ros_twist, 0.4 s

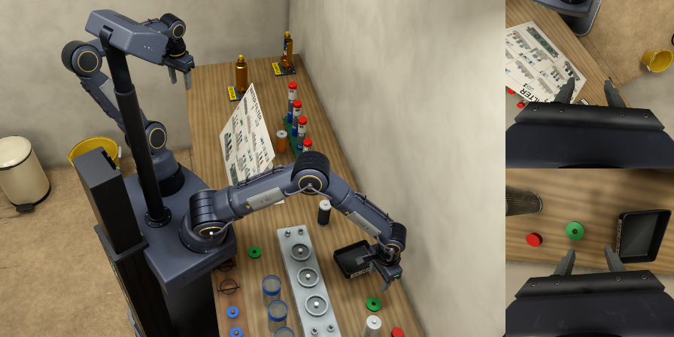R 429 -574 92, 0 1 -100, 23 97 1, 56. L 265 301 394, 0 0 -100, -35 94 0, 56. Base. Camera -315 -980 1416, 39 56 -73, 81 -58 -2

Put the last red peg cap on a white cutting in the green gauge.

right_twist: {linear: {x: -0.066, y: -0.215, z: -0.061}, angular: {x: -0.01, y: -0.01, z: -0.72}}
right_gripper: {position: 0.056}
left_twist: {linear: {x: 0.000, y: -0.001, z: 0.000}, angular: {x: 0.00, y: 0.00, z: 0.00}}
left_gripper: {position: 0.056}
cmd_vel: {linear: {x: 0.000, y: 0.000}, angular: {z: 0.000}}
